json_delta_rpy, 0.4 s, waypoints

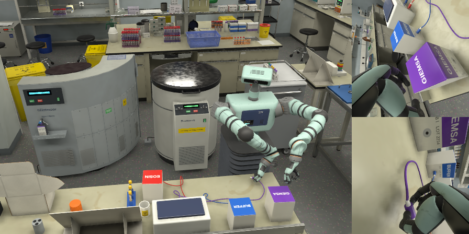R 353 -64 21, -24 -50 -83, 91 -42 0, 4, tips 14 27 90, 16 49 92, 5 37 56. L 617 46 213, 30 33 -89, -42 89 19, 19, tips 14 -17 90, 14 -61 92, 5 -37 62. Base. Camera 1903 -751 1427, -86 11 -50, 13 99 -1

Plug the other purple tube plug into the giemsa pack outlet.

{"right": {"position": {"x": 4.3, "y": 5.1, "z": 52.8}, "rotation": {"roll": 0.4, "pitch": 0.5, "yaw": 9.2}, "grip": 0.00, "thumb": {"thumb_x": 2.0, "thumb_y": 15.8, "thumb_z": -8.9}, "index": {"index_x": 1.9, "index_y": -15.1, "index_z": -10.1}, "middle": {"middle_x": 0.0, "middle_y": 1.0, "middle_z": -3.0}}, "left": {"position": {"x": -0.3, "y": 0.1, "z": 0.1}, "thumb": {"thumb_x": 0.4, "thumb_y": 0.3, "thumb_z": 0.3}, "index": {"index_x": 0.2, "index_y": 0.1, "index_z": 0.2}, "middle": {"middle_x": 0.5, "middle_y": -0.1, "middle_z": 0.2}}, "base": {"forward": -0.2, "left": 0.0, "turn_left": 0.0}}
